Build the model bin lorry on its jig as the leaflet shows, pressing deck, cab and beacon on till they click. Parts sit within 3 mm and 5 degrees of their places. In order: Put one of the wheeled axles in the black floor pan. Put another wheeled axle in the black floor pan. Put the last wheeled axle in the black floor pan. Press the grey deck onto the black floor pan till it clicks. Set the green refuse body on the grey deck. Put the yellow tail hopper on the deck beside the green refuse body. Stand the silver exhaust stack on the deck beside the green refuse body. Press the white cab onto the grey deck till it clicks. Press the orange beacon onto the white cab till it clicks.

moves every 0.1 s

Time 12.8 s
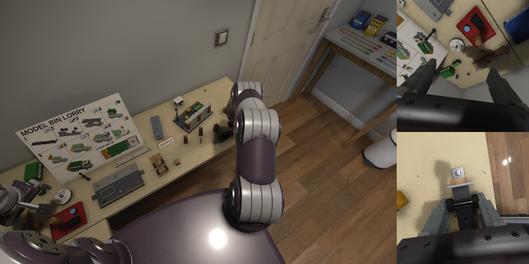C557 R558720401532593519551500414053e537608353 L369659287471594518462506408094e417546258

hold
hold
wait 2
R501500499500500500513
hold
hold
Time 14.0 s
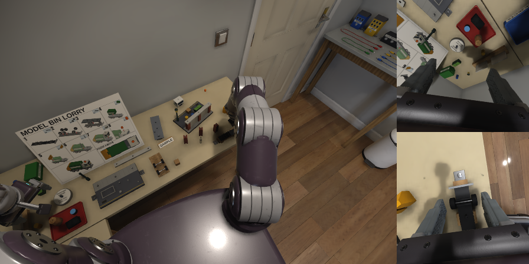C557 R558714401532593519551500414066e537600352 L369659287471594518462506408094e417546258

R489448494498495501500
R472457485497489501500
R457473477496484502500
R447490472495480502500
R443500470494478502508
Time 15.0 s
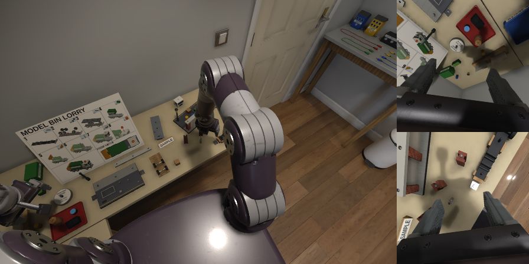C557 R510696379511596524595497469074e513577338 L369659287471594518462506408094e418546258

R441505469498470503500
R441505469499471502500
R441504469500472503500
R442504469501473503500
R442504469502475503500
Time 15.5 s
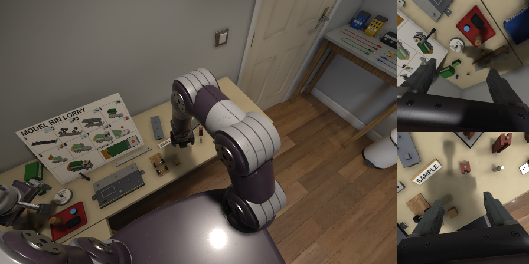C557 R482698365497597525599499515074e498579326 L369659287471594518462506408094e418546258

R442504470502477502500
R446505472502480502500
R452507475502484502500
R464512481502489502500
R480518489501494501500
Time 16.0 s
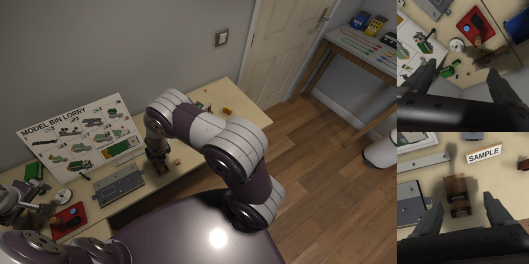C557 R454701351486595527587499549074e485585316 L369659287471594518462506408094e418546259

R492516495
R498508498500499501500
hold
R501499499
hold
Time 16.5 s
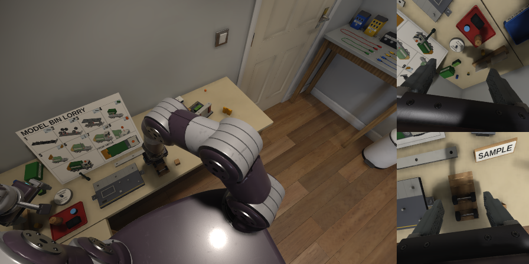C557 R450707349484595527585500552074e484590315 L369659287471594518462506408094e418546258

R501505499
R501514499
R502522498
R502525498
R502523499
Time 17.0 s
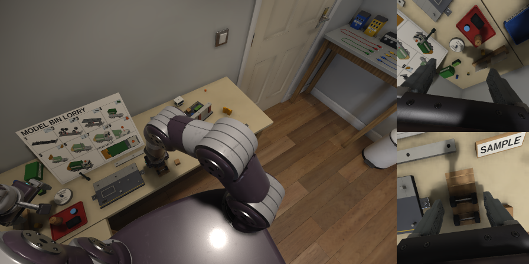C557 R450715348484595526585500552074e483598315 L369659287471594518462506408094e418546259

R502517499
R501510499
R501504499
hold
hold
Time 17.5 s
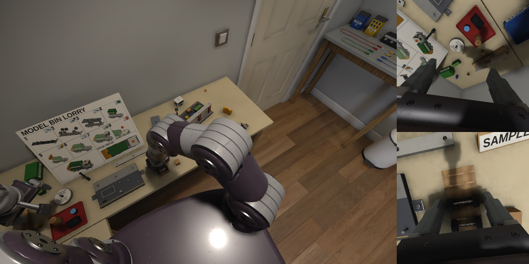C557 R450721348484595527585500552074e483603315 L369659287471594518462506408094e418546259

hold
R501499500500500500460
R501499499500500500460
R501499499500500500460
R501499500500500500490
R502499500500500500490
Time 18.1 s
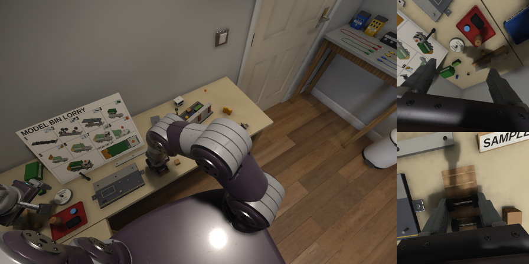C557 R450721348484595526585500552053e483603315 L369659287471594518462506408094e418546259

R502499499500500500490
R501499499
hold
hold
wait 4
R502499500
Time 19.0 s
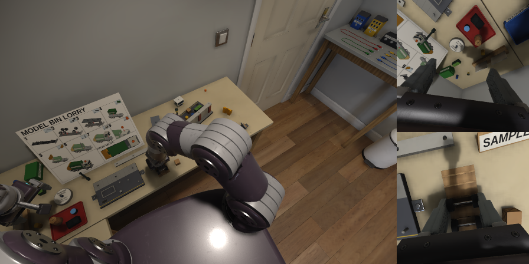C557 R450721348485595526585499552053e483603315 L369659287471594518462506408094e418546259

hold
hold
hold
R502484500
R502468500
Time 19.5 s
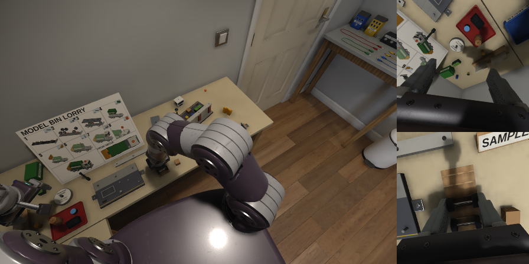C557 R451719348484595527585500552053e484601315 L369659287471594518462506408094e418546258

R507454502499503501500
R516450506498508500500
R534460515496514500500
R551476523495520500500
R560488527494525500500
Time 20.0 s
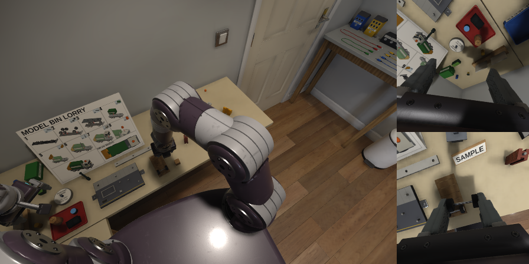C557 R463698355487596525594503535053e491580321 L369659287471594519462506408094e418546259

R562493528495528500500
R562495528495530499500
R562495528496532499500
R563495528496534499500
R562495528497534498500
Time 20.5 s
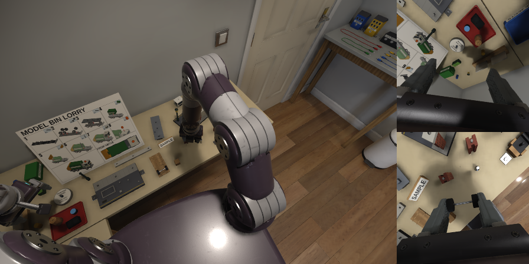C557 R495695370499598519598505480053e506574337 L369659287471594519462506408094e418546258

R562495528498534497500 L501499499
R562494528499533497500
R563494528500532497500
R562495528500529497500
R558504527501526497500
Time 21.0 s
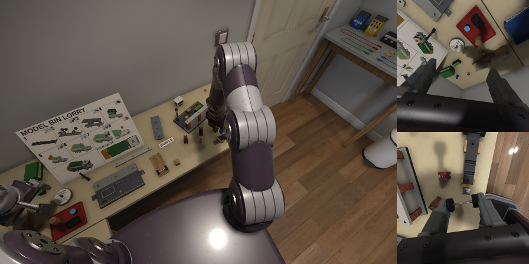C557 R527693385512598513571500430053e524574347 L369658287471594518462506408094e418546258

R552516525501522498500
R534531516501516498500
R516541507501509498500
R505539501502504498500
R501529499
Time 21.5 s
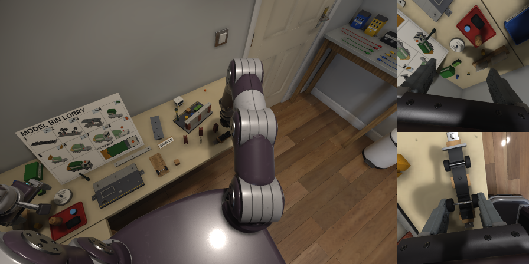C557 R542709392518598510552499415053e532591355 L369658287471594518462506408094e417546258

R500516499
hold
hold
R500499499
hold
hold
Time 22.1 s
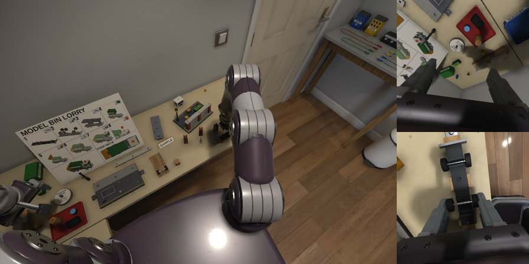C557 R542713392518598511552500414053e532595356 L369659287471594518462506408094e418546258

R499499499
hold
hold
hold
R500501498
R499504497499501500500
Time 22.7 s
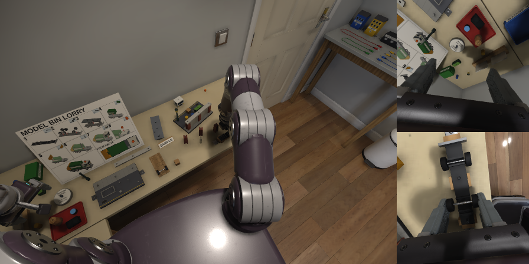C557 R542714392518598511552500414053e532595356 L369659287471594518462506408094e418546258

R499505498
R500505499500500500500
R500504499
R500504499
R500504499
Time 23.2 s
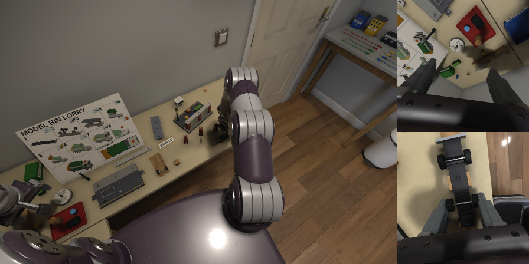C557 R542717391518598510551499414053e531597356 L369659287471594518462506408094e418546258

R501505499
R501506499
R500506499
R500504499
R500503499
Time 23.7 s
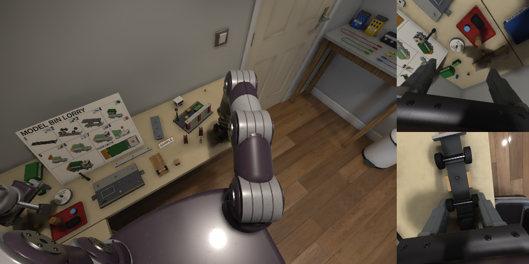C557 R542720391518598510551499414053e531600357 L369659287471594518462506408094e418546258

hold
R500500499
hold
hold
R500500499500500500513
hold
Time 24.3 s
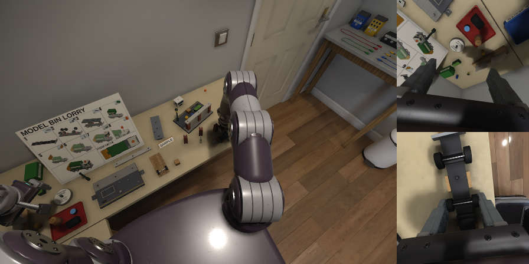C557 R542720391518598510551499414066e531601357 L369659287471594518462506408094e417546258

hold
hold
R501490499
R501475499
R499459499500499500500
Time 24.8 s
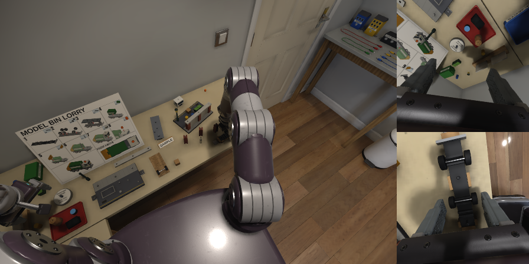C557 R542714391518598511551500414066e531597356 L369659287471594518462506408094e417546258

R497446497500496501500
R486447490499491501500
R467461479498484502500
R452480469498477502500
R444495464499472502500
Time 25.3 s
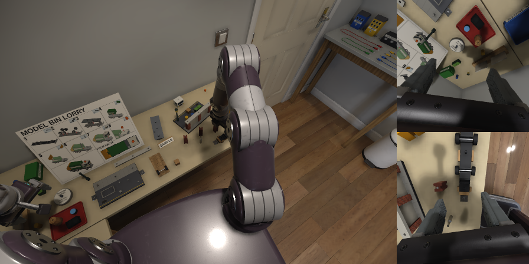C557 R526695383513598514573500431066e524575348 L369659287471594518462506408094e417546258

R441503463500468503508
R440505461500465503500
R441505460501464502500
R441505461502464502500
R441506461503464502500
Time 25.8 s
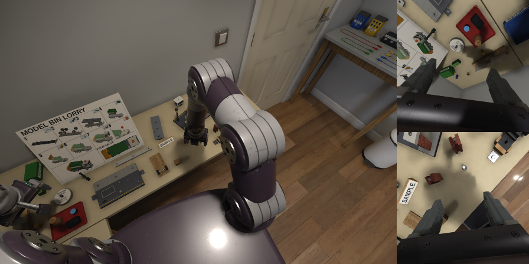C557 R495697364500598521599503488074e507575333 L369659287471594518462506408094e418546258

R441506462504465502500
R441505462504466501500
R442505463505468500500
R445506465505473500500
R450507468504479501500
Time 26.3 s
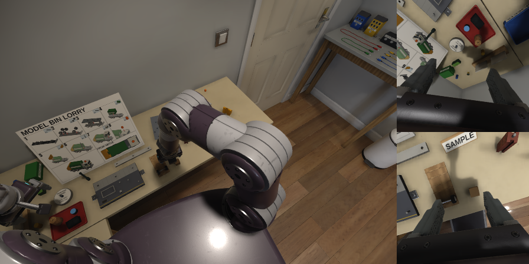C557 R464700345488596526591500542074e495581314 L369659287471594518462506408094e418546259

R462511475503485501500
R478518485501491501500
R491518492500496501500
R497509497
hold
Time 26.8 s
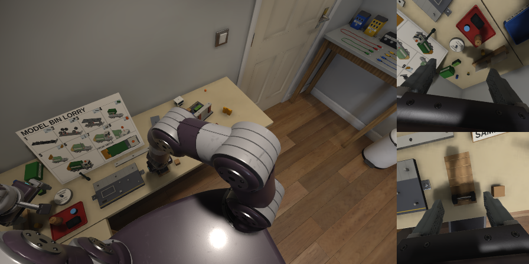C557 R456707340484595526586500552074e489589308 L369659287471594518462506408094e418546258

hold
hold
R501509499500499500500
R501519499
R502525500
R502525500
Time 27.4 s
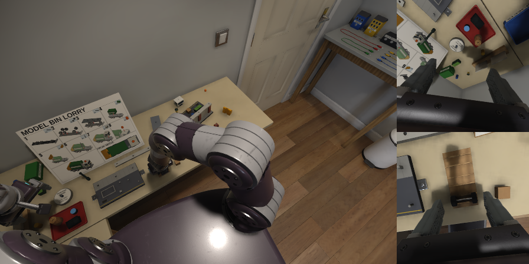C557 R456714340484595526585500553074e488596309 L369659287471594518462506408094e418546259

R501520499
R501513499
R501507499
hold
hold
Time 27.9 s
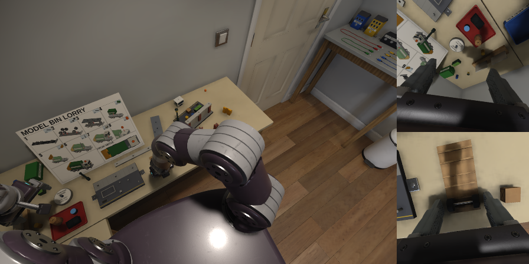C557 R455721339484595526585500552074e488603309 L369659287471594518462506408094e418546259

hold
hold
R502499500500500500460
R502499500500500500460
R501499499500500500460
R501499499500500500490
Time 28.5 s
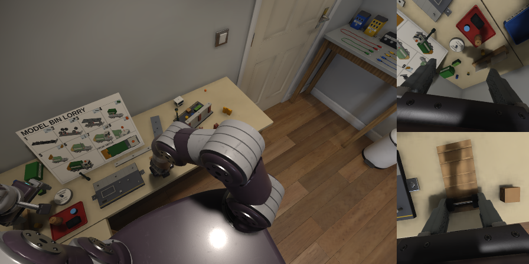C557 R456721339484595526585500553053e488603309 L369659287471594518462506408094e418546259

R501499500500500501490
R501499500500500501490
hold
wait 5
R502499500
hold
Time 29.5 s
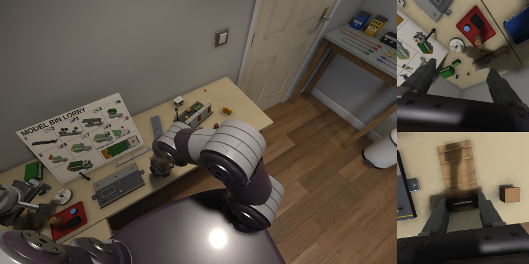C557 R456721340484595526585500553053e489603308 L369659287471594518462506408094e418546259

hold
hold
R501485499
R502469500
R509456504499504500500
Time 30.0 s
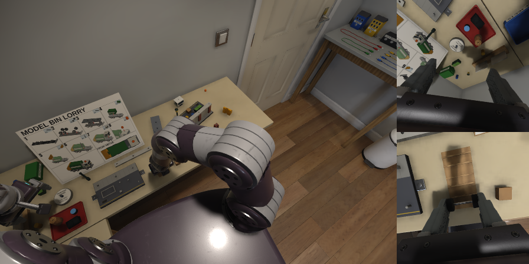C557 R456714340483595526585501553053e490597308 L369659287471594518462506408094e418546258

R519453510498509499500
R535464520497516499500
R549480529496523499500
R556492534496529498500
R558497534496533498500
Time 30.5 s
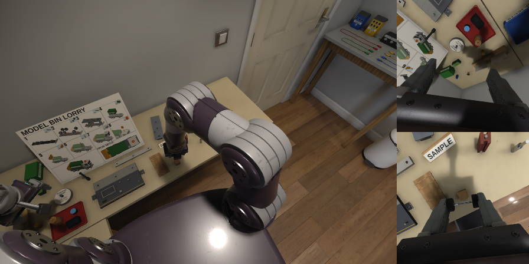C557 R474699351492597524597502522053e497580318 L369659287471594519461506408094e418546259

R558500533497535498500
R558500533498536498500
R558499533500537497500
R557499533501537497500
R557499533502536496500
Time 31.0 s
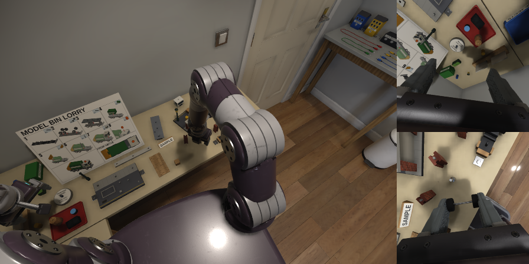C557 R504699369509597520591500459053e509579334 L369659287471594519462506408094e418546258

R558499534503534496500
R558501534504531496500
R555505532504528497500
R545516526504522497500
R532526518503515497500
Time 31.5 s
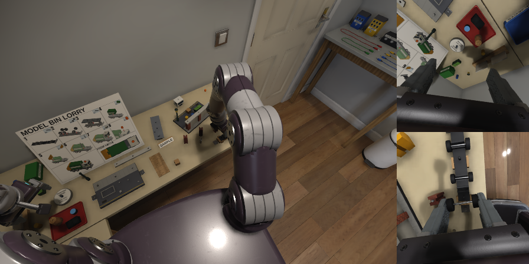C557 R533704386525596516555499417053e522586345 L369658287471594518462506408094e417546258

R517530509502508498500
R505526503
R501515499
R500505498
hold
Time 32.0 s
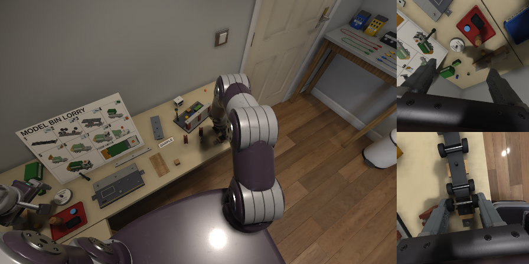C557 R536714388527595516552500414053e524597348 L369659287471594518462506408094e418546258

hold
R500503500
R500507500
R500507500
R500504500
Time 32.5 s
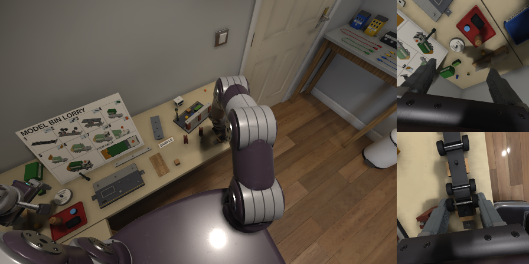C557 R536716388527595516552499414053e524599348 L369659287471594518462506408094e418546258

R501504499
R501505498
R500506499
R500506500
R500505499
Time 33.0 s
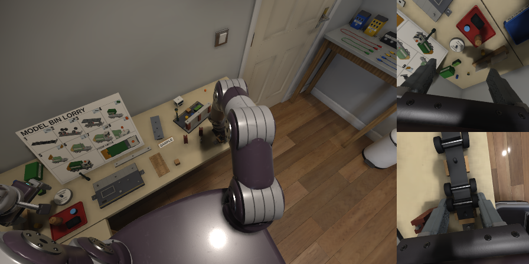C557 R536720388527595516552499414053e524602349 L369659287471594518462506408094e418546258

R501503499
R501501499
R500500499
hold
hold
R501500499500500500513
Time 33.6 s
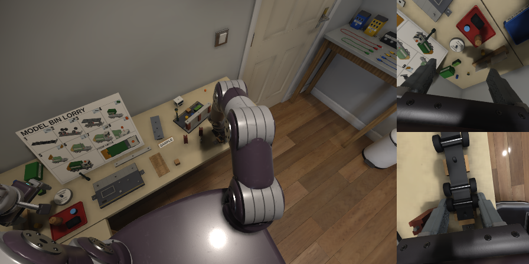C557 R536720388527595516552500414053e524603349 L369659287471594518462506408094e417546258

hold
hold
hold
R500497499
R500484499
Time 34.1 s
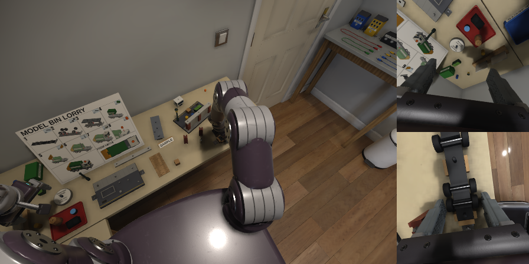C557 R536720388527595516552500414066e524603349 L369659287471594518462506408094e418546258

R499469498500501501500
R495456494501507502500
R489450488502514504500
R481456481504523507500
R474466475505531509500
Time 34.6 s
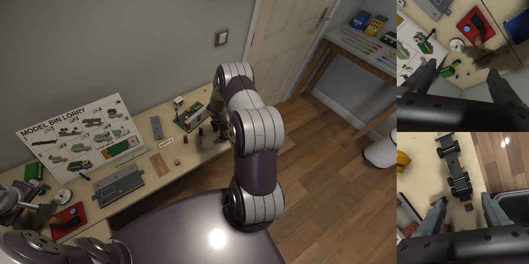C557 R531699384524596515534506406066e522583343 L369659287471594518462506408094e417546258

R471476472504535509500
R470482472503535509506
R470484470503534509500
R470484470502532508500
R474486473501525506500
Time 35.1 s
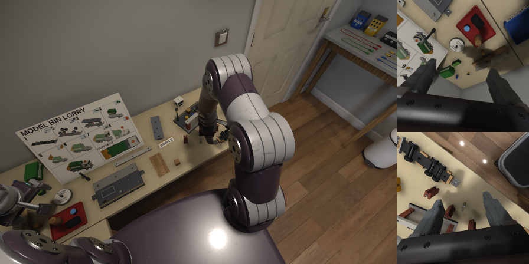C557 R515689369516598510472514405072e516571332 L369659287471594518462506408094e418546258

R480489479500517504500
R489494488500509503500
hold
R501500498
hold
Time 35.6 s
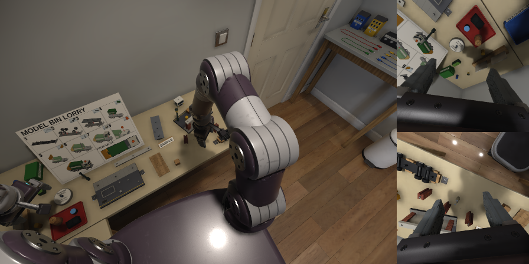C557 R510686364513599508457513411072e514568328 L369659287471594518462506408094e418546258

B501500501
R500499499 B508499506
B522496515
B537494526
B547493533
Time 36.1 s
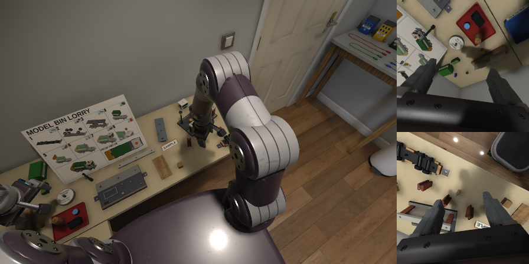C556 R509685365513599509457514411072e513568332 L368658288471594519462507408094e417546262

B552492537
B553492537
B546493533
B535495525
B520497515
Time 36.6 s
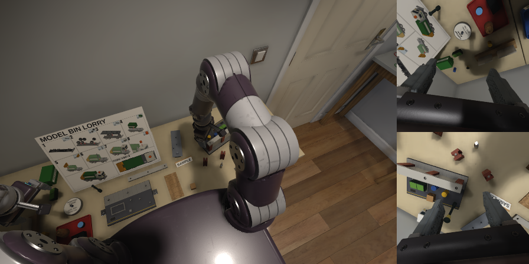C557 R510687362513599508457513411072e514568326 L369659286471594518462506408094e419546255

hold
hold
hold
hold
hold
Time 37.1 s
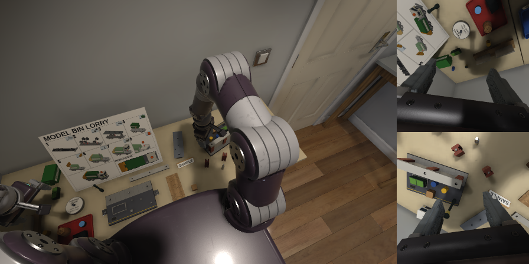C556 R509686364513599508457513411072e513568330 L369658287471594519462507408094e417546260

hold
hold
hold
hold
R494489501500503501500
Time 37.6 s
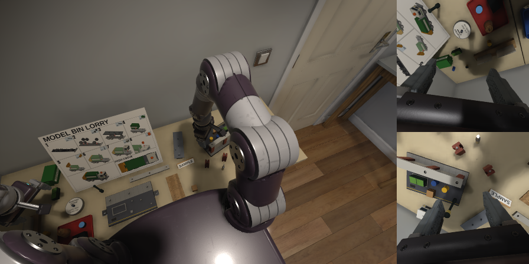C557 R510686364513599508457513411072e514568329 L369659287471594518462506408094e418546258

R484482504500507502500
R469492507501518503500
R457507510501528505500
R454515510500534507500
R456517509500536507500
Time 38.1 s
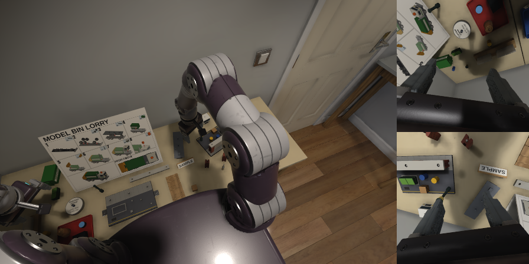C557 R495684367510599505431511428072e506571330 L369659287471594518462506408094e418546259

R458520509500537507500
R461526508499536507500
R470535506499530506500 L501499499
R481542504499522504500
R492539502500512503500
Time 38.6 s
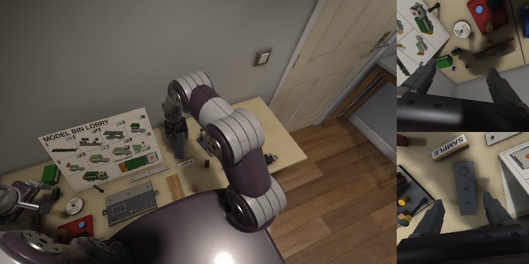C557 R475699372502600500402502481072e496589337 L369659287471594518462506408094e418546258

R499531500
R501517499
hold
R501500499
hold
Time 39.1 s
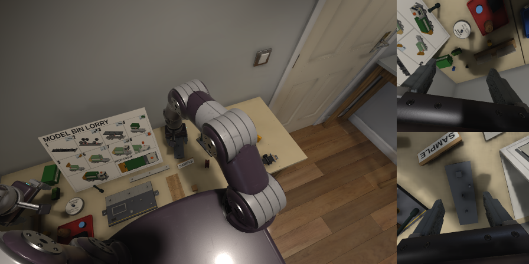C557 R474710372500600500401500487072e495595338 L369659287471594518462506408094e418546258

R501502500
R501509501
R501518502
R501525502
R501526501
